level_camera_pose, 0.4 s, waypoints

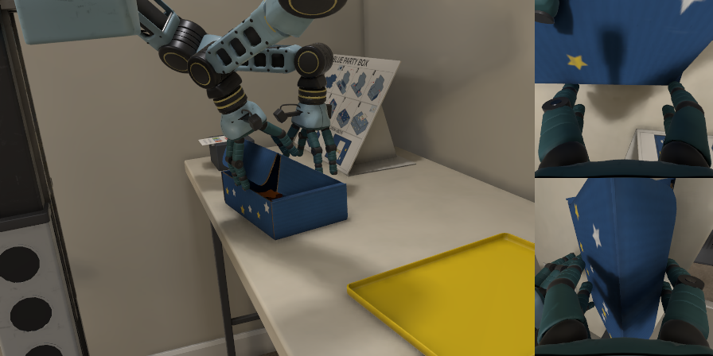R -28 274 967, 35 92 17, -84 39 -38, 103, tips 18 -60 133, 19 59 133, -19 60 133, -19 -56 134. L 66 309 1085, -10 99 7, -49 -11 87, 112, tips 19 66 131, 19 -67 131, -19 -66 131, -19 66 131. Base. Camera 389, -3 30 95, 100 9 0
R493569492535592517416539462103t500500500i500500500m500500500r500500500 L516577521490599507451489587112t500500500i500500500m500500500r500500500 B500500500

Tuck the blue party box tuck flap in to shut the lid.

R496570493523597511412525459099i500496501m500495501 L516578521490599506452490587102t500496502i500502501r500501500
